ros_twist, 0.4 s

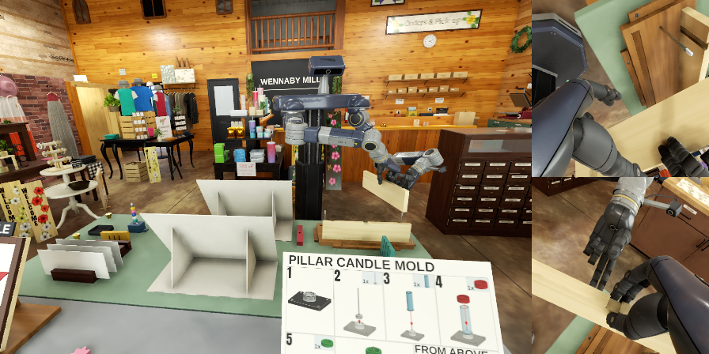R 509 42 1081, -25 5 -97, 21 98 -1, 12, tips 15 33 125, 23 60 126, 6 60 126, -10 43 56, -22 42 51. L 485 114 1044, -14 -99 0, 0 0 100, 96, tips 16 12 123, 24 -105 124, 6 -106 125, -10 -41 65, -21 -39 59. Base. Camera 1339 -761 1446, -91 28 -30, 31 95 -3

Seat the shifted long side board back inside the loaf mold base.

right_twist: {linear: {x: 0.000, y: 0.000, z: 0.000}, angular: {x: 0.00, y: 0.00, z: 0.00}}
right_gripper: {position: 0.000}
right_thumb: {thumb_x: 0.000, thumb_y: 0.000, thumb_z: 0.000}
right_index: {index_x: 0.000, index_y: 0.000, index_z: 0.000}
right_middle: {middle_x: 0.000, middle_y: 0.000, middle_z: 0.000}
right_ring: {ring_x: 0.000, ring_y: 0.000, ring_z: 0.000}
right_little: {little_x: 0.000, little_y: 0.000, little_z: 0.000}
left_twist: {linear: {x: -0.002, y: -0.004, z: -0.002}, angular: {x: 0.00, y: 0.00, z: 0.00}}
left_gripper: {position: 0.096}
left_thumb: {thumb_x: 0.000, thumb_y: 0.000, thumb_z: 0.000}
left_index: {index_x: 0.000, index_y: 0.000, index_z: 0.000}
left_middle: {middle_x: 0.000, middle_y: 0.000, middle_z: 0.000}
left_ring: {ring_x: 0.000, ring_y: 0.000, ring_z: 0.000}
left_little: {little_x: 0.000, little_y: 0.000, little_z: 0.000}
cmd_vel: {linear: {x: 0.000, y: 0.000}, angular: {z: 0.000}}
